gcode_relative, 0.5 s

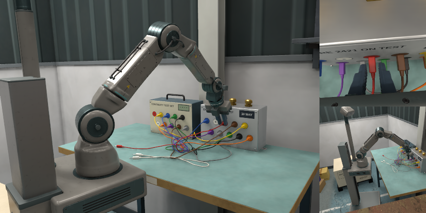R 716 -17 128, 49 11 -87, 20 -98 -1, 20. Base. Camera -335 -818 450, 63 76 -18, 77 -64 -4

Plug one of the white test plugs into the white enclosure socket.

G91 G1 X-27.9 Y3.1 Z30.9 A0.0 B0.1 C5.2 S23.7
